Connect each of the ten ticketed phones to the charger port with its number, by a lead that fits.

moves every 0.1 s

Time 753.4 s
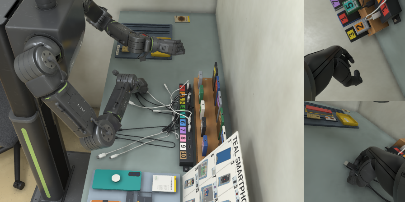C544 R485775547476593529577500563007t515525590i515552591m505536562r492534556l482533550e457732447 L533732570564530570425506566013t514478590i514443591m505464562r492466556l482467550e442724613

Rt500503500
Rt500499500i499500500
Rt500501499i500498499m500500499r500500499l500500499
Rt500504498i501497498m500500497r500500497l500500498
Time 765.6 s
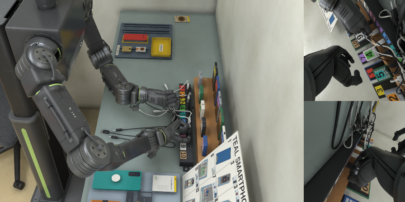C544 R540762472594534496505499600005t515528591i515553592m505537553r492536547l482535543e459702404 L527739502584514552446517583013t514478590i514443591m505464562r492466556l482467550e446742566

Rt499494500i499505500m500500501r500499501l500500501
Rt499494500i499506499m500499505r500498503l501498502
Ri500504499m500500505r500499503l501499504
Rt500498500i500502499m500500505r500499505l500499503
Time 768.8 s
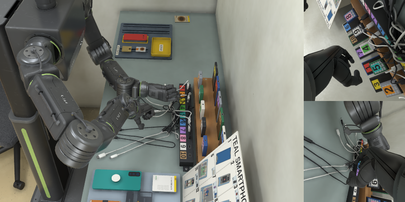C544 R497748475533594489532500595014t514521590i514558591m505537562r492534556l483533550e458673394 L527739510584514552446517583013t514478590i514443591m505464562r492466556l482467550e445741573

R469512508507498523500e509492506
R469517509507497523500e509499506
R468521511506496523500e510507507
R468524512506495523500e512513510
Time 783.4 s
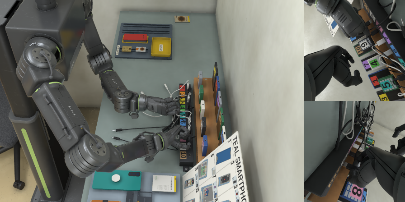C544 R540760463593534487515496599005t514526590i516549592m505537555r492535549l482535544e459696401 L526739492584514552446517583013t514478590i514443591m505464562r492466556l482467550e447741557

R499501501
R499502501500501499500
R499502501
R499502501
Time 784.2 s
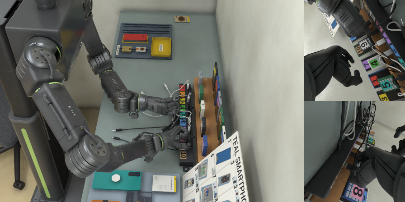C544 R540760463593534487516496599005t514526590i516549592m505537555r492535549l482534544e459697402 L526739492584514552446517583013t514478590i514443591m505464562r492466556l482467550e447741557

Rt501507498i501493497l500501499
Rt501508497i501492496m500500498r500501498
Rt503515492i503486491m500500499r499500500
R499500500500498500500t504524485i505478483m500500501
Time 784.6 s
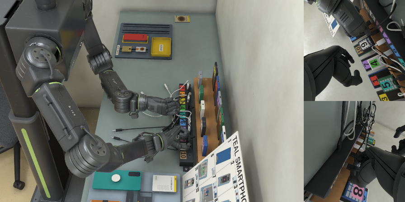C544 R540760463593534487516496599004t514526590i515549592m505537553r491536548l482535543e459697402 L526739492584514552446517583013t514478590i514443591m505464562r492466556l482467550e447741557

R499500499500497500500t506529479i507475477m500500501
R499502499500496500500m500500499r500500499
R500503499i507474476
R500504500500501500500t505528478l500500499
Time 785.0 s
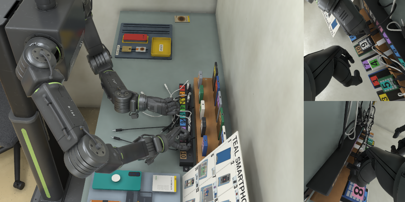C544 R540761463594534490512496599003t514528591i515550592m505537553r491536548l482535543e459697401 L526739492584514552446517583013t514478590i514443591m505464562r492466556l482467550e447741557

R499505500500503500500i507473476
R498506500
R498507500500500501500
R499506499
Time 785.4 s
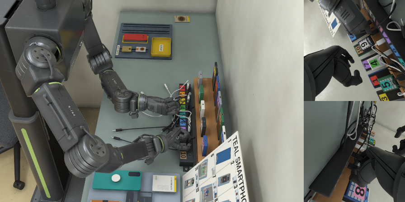C544 R540762462593534488515496599002t512529590i515550592m505537553r491536547l481535543e459698402 L526739492584514552446517583013t514478590i514443591m505464562r492466556l482467550e447741557

R499505499
R498505499
hold
hold
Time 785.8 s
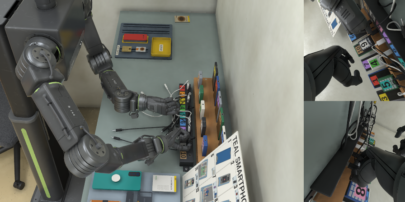C544 R540762462593534489514495599002t512530590i515550592m505537553r491536547l481535543e459698402 L526739492584514552446517583013t514478590i514443591m505464562r492466556l482467550e447741557

R499501501
R499498502t507526479r500501500
Rt506521486i506477484m500500502r500500501l500500501
Rt504508495i502490494m500499506r500499503l501499504
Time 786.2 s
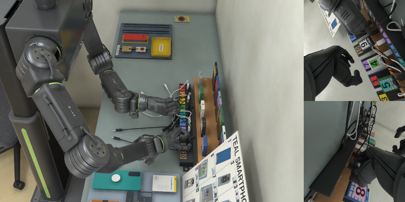C544 R540762462593535489514496599002t512529590i515550592m505537554r491536548l481535543e459698402 L526739492584514552446517583013t514478590i514443591m505464562r492466556l482467550e447741557

R499498501t503498500i500501499m500500507r500499505l500499505
Rt502497500i500503499m500501506r500499504l501498506
Rt502497500m500500502
Ri500502499m500500502r500500502
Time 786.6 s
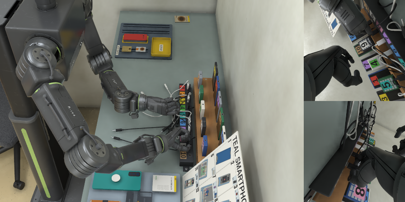C544 R540762462593535489514496599007t515526590i515553591m505537560r491535552l482533549e458698401 L526739492584514552446517583013t514478590i514443591m505464562r492466556l482467550e447741557

Ri500501500
Rt499500500m500500502r500500502
R499495502498497500500
R499491502497494500500t500501500
R500489501496492500500i499500500
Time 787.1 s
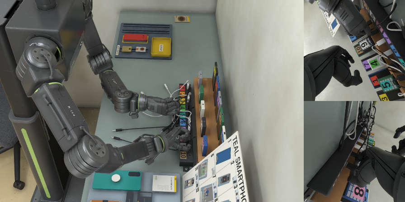C544 R540761463593534490512497599007t514526590i515554591m505537562r491535554l482533550e458697401 L526739492584514552446517583013t514478590i514443591m505464562r492466556l482467550e447741557

R499490500497493500500i500499500r500499501
R499493499498495500500
hold
hold
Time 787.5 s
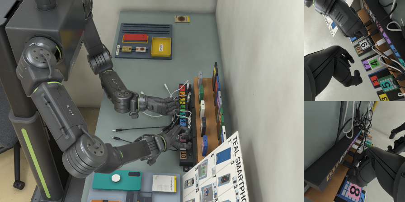C544 R540758463594534496505500600006t515526590i515553591m505537562r492534555l482533550e458694399 L526739492584514552446517583013t514478590i514443591m505464562r492466556l482467550e447741557

hold
hold
R500499502
R501499503t500501500i500498500
Rt500503500i501495500
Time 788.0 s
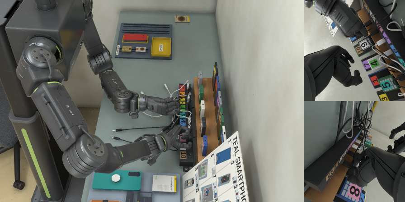C544 R540758463594534496504500600005t515527590i515552591m505537562r492534555l482533550e458694400 L526739492584514552446517583013t514478590i514443591m505464562r492466556l482467550e447741557

R500499503
Rt500503500i501495500
Rt500503500i500495500
Ri500495500
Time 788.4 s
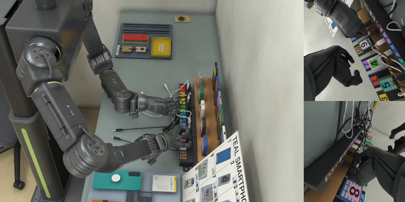C544 R540758463594534496504500600000t515530590i516546592m505537562r492534555l482533550e458695400 L526739492584514552446517583013t514478590i514443591m505464562r492466556l482467550e447741557

Rt499503500i500496500
Rt500499500i500499500
Rt500505497i501494496m500500499r500500499l500500499
Ri501495497r500500498
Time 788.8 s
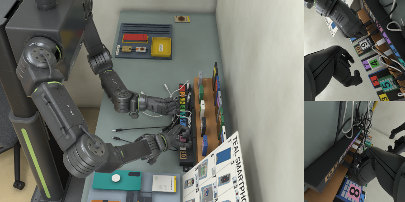C544 R540758463594534496504500600000t515531590i516544591m506537562r492534555l482533549e458695400 L526739492584514552446517583013t514478590i514443591m505464562r492466556l482467550e447741557

R499500501m500500498
R499501500l500500499
R498503500i501495497
R498504499t501506498i501494497m500500499r500501499
R498505499t501507497i501493496l501501499
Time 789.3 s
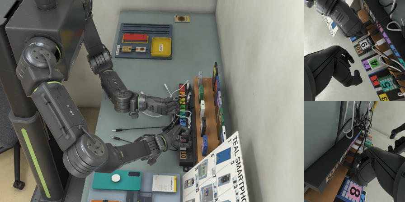C544 R540758463594534496504500600000t514531590i516544592m506537560r492534553l482533548e458695400 L526739492584514552446517583013t514478590i514443591m505464562r492466556l482467550e447741557

R499506499
R499508498t502508496i502492495m500500499r500500499
R499509498
R498510498t502509495i502490494l500500499
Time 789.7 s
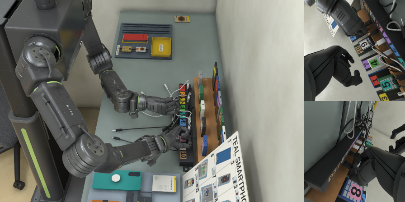C544 R540759463594534496504499600000t514532590i516544592m506537559r492534552l482534547e458695400 L526739492584514552446517583013t514478590i514443591m505464562r492466556l482467550e447741557

hold
Rt502510494i502489493m500500499r500500499
R499507498
Rt503512494i503487492
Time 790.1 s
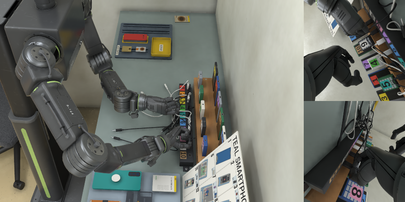C544 R540759463594534496504499600000t514532590i516545592m506537558r492534552l482534547e458696400 L526739493584514552446517583013t514478590i514443591m505464562r492466556l482467550e447741557

hold
Rt503513493i503486491m500500499l500500499
R499505498
R499503499t503514491i503484489r500501499
R500500500
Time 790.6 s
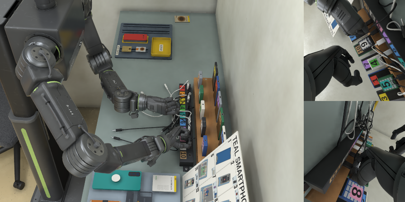C544 R540760463594534496504499600000t513533590i516545592m506537557r492535551l482534546e458696400 L526739492584514552446517583013t514478590i514443591m505464562r492466556l482467550e447741557

R500497501t504515490i504483488
R500496502499500500500
Rt503516490i504482487m500500499r500500499
R499496501t503514491i504485489
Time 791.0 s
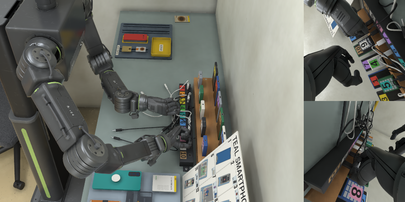C544 R540759463594535496504500600000t514532590i516544592m506537557r492535550l482534546e458695400 L526739492584514552446517583013t514478590i514443591m505464562r492466556l482467550e447741557

Rt501505496i501496494m500500502r500500502l500500501
Rt500494500i499508499r500499504l500499503
Rt499489501i498513499m500498504r500500503
Rt499487502i498514501m500499503r500500502l501499503
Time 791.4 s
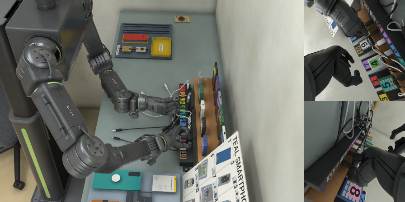C544 R540758463594534496504500600006t515526591i515553591m506536560r492534553l482533548e458695400 L526739492584514552446517583013t514478590i514443591m505464562r492466556l482467550e447741557

Rt499492501i499508501m499499503r500500502
Rt500498499i500502500m499501502
hold
R496498502i500499500m500501501
R491496502
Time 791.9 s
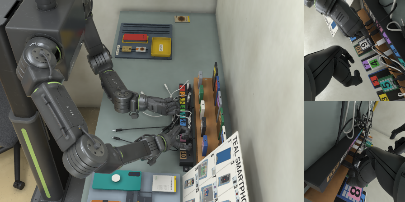C544 R540758463594534496504500600013t514521590i514558591m505536562r492534555l483532550e458695400 L526739492584514552446517583013t514478590i514443591m505464562r492466556l482467550e447741557

R483493502
R476491502e489492490
R476491502e490492491
R483493502
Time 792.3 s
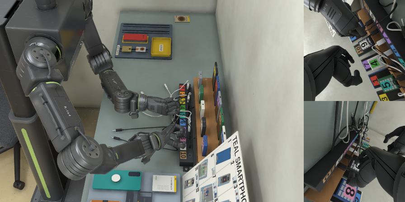C544 R534756463594534496504500600013t514521590i514557592m505537562r492534555l483532550e455693397 L526739492584514552446517583013t514478590i514443591m505464562r492466556l482467550e447741557

hold
hold
hold
R494497500501503504500 L500499511
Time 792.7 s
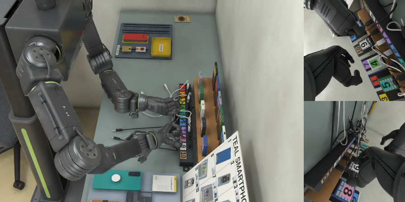C544 R532755463594534496504500600013t514521590i514557592m505537562r492534555l483532550e454692396 L526739492584514552446517583013t514478590i514443591m505464562r492466556l482467550e447741557

R488494499501506508500t500499500i500501500 L500499519
R481490498502510512500 L500499519
R476488498502511516500 L499499512
R472488496503512519500
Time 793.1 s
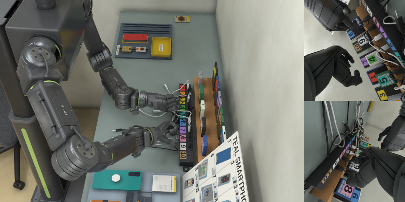C544 R527753462589544488513499599014t514521590i514558592m505537562r492534555l483532550e453688394 L527739497584514552446517583013t514478590i514443591m505464562r492466556l482467550e446741562

R470488494503510522500
R469489492504508523500
R470490492504505524500
R470492492505502524500
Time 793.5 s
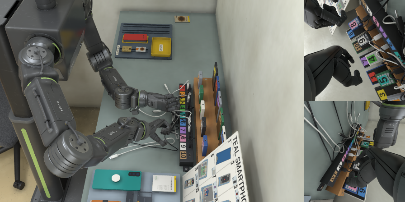C544 R518751460576563482523500597015t514521590i514558592m505537562r492534555l483532550e450679390 L527739497584514552446517583013t514478590i514443591m505464562r492466556l482467550e446741562

R471493491505500524500
R471494492506499524500e492467493
R471494492505498524500e496465497 Le501500500
R472496494504497524500e502465501
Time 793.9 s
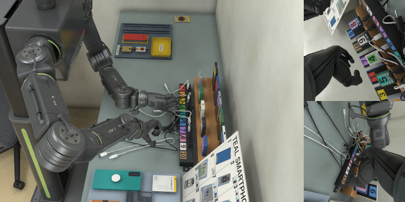C544 R507749456554583487522501598015t514521590i514558592m505537562r492534555l483532550e447669388 L526739497584514552446517583013t514478590i514443591m505464562r492466556l482467550e446741562

R474497494503496523500e503470502
R475500496502495522500e502481502
R475502498502493522500e503487502
R475504501501491522500e506495503
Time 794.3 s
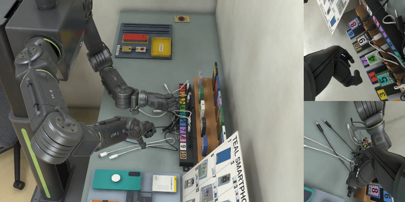C544 R497750455532594491516503599015t514521590i514558592m505537562r492534555l483532550e447661388 L527739497584514552446517583013t514478590i514443591m505464562r492466556l482467550e446742562

R474506503501489522500e507502503
R475508506500487522500e511508504
R474510507500486521500e512515505
R476511509499485520500e516516506
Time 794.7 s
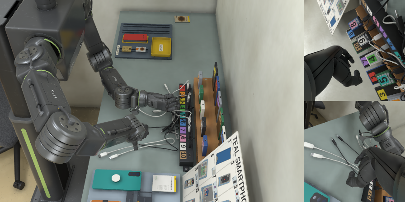C544 R490752455512599494504506600015t514521590i514558592m505537562r492534555l483532550e450663389 L526739497584514552446517583013t514478590i514443591m505464562r492466556l482467550e446741562

R476512510498484519500e518519508
R477513510498484519500e521521511 Le504500501
R478514511498484519500e523521513
R479514511498484518500e522523514
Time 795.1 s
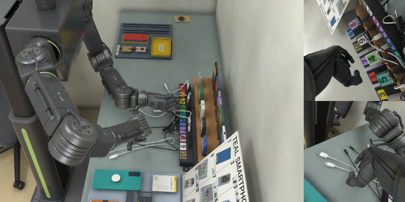C544 R481757458489599491483506598015t514521590i514558592m505537562r492534555l483532550e456669392 L527739497584514552446517583013t514478590i514443591m505464562r492466556l482467550e447742562

R478515511497484518500e524524517
R478515511497484518500e524524519
R478515511497484518500
R480514511498486517500
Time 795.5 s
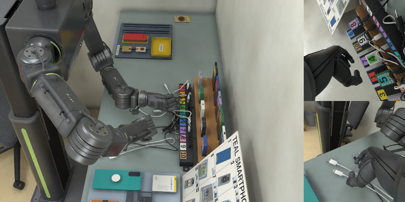C544 R474761461473595486466504594015t514521590i514558592m505537562r492534555l483532550e464677398 L526739497584514552446517583013t514478590i514443591m505464562r492466556l482467550e447741562

R483512509498488514500
R488509507498492510500
hold
hold
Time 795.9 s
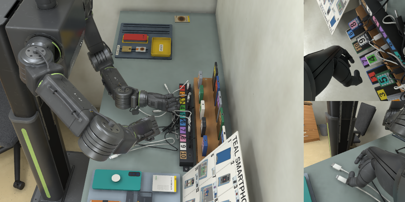C544 R469765463461590479454500589015t514521590i514558592m505537562r492534555l483532550e470681404 L527739497584514552446517583013t514478590i514443591m505464562r492466556l482467550e447741562

hold
hold
R492502497t500501500i500499500
R485505493500502500500t500502500i500498500
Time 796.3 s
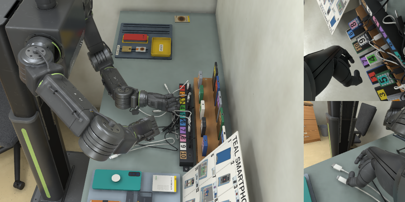C544 R467766463460589479453500588014t514521590i514558592m505537562r492534555l483532550e470681404 L527739497584514552446517583013t514478590i514443591m505464562r492466556l482467550e447741562

R477509489500503500500i500497499m500500499
R474512488500503500500i500499500m500499500e478511485
R479515490t500501500i500498499m500500499
R485517493500502500500i500500501m500500501
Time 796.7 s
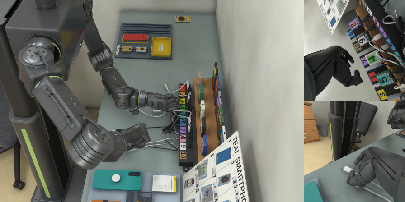C544 R461769459459589480456500590011t514523590i514556591m505536562r492534555l483532550e464684400 L526739497584514552446517583013t514478590i514443591m505464562r492466556l482467550e447741562

R493516497
R497513500
R499510501
R499507501i500500499
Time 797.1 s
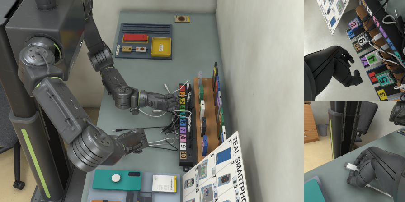C544 R459774458459589480457500590011t514523590i514556592m505536563r492534555l483532550e462687400 L527739497584514552446517583013t514478590i514443591m505464562r492466556l482467550e447741562

hold
R499502501
Rt500499501
Rt500504501i500496501
hold
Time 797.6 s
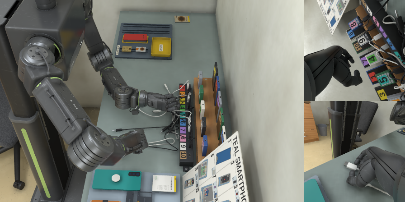C544 R459775458459589480457500590011t515523590i515556591m505536563r492534555l483532550e463687400 L526739497584514552446517583013t514478590i514443591m505464562r492466556l482467550e447741562

Ri500496501
Rt499503500i500495500
hold
Rt499502500i500497500
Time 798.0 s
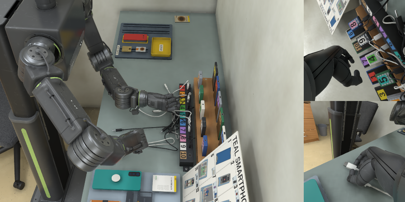C544 R459775458459589480457500590005t515526591i515551592m505536563r492534555l483532550e463687400 L526739497584514552446517583013t514478590i514443591m505464562r492466556l482467550e447741562

R499501500t499500499i500499499m500500499
Rt500502498i501496498m500500497r500500498l500501499
Rt500503498l500500498
Rt500504499i501495499m500500497r500500498
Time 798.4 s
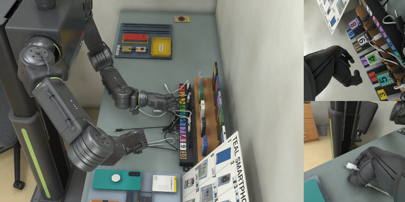C544 R459775458459589480457500590004t515527589i515550591m505537560r492534554l482533549e463688400 L526739497584514552446517583013t514478590i514443591m505464562r492466556l482467550e447741562

Rm500500497r500500498l501500498
Rr500500498l501500498
hold
Rt500505498i500495498m500500497r500500498l500500498
